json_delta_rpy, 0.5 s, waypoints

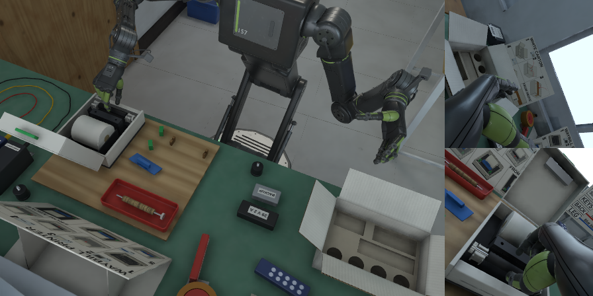R 467 -329 104, 20 2 -98, 98 7 20, 19, tips 15 22 125, 15 68 125, 7 45 63, -10 42 57, -22 41 52. L 351 447 311, 83 -55 1, -52 -78 35, 96, tips 15 12 123, 21 -106 124, 4 -106 125, -13 -107 122, -28 -104 102. Base. Camera 1064 369 1004, -55 -26 -79, -49 87 5

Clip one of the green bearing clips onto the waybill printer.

{"right": {"position": {"x": -18.5, "y": 73.4, "z": 23.0}, "rotation": {"roll": -11.1, "pitch": 3.5, "yaw": 10.9}, "grip": 0.23, "thumb": {"thumb_x": 0.6, "thumb_y": -2.1, "thumb_z": -0.1}, "index": {"index_x": 0.0, "index_y": 5.1, "index_z": -0.1}, "middle": {"middle_x": -0.6, "middle_y": -1.4, "middle_z": 10.0}, "ring": {"ring_x": 0.0, "ring_y": -2.1, "ring_z": 7.6}, "little": {"little_x": 1.2, "little_y": -1.0, "little_z": 6.6}}, "left": {"position": {"x": 0.1, "y": 0.4, "z": -0.2}}, "base": {"forward": 0.0, "left": -0.1, "turn_left": 0.0}}
